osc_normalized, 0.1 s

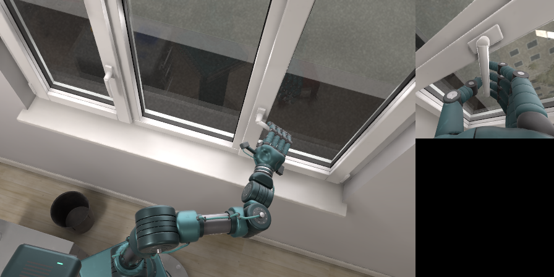R 156 -602 1312, 72 -68 -12, -25 -42 87, 9, tips 0 -13 143, 35 12 146, 12 14 147, -12 16 147, -35 17 147. Camera -259 -84 2418, 39 -24 -89, -42 -90 6

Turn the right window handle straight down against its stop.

[0.013, 0.016, -0.026, 0.082, -0.068, 0.008, 1.00, 0.000, -0.006, 0.008, 0.000, 0.000, 0.000, 0.000, 0.000, 0.000, 0.000, -0.011, -0.008, 0.000, -0.008, -0.004]
